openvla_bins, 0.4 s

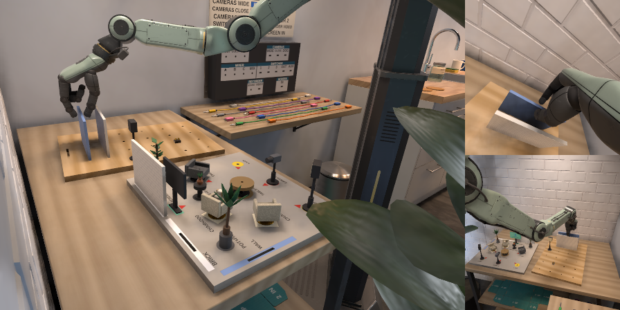R -436 -126 889, -11 92 37, -91 6 -42, 5, tips 20 39 149, 21 74 150, 8 53 89, -13 49 80. Base. Camera 397, 5 -92 -40

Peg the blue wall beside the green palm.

127 135 131 128 128 128 0 127 128 128 128 128 129 128 128 129 128 128 128 128 128 128
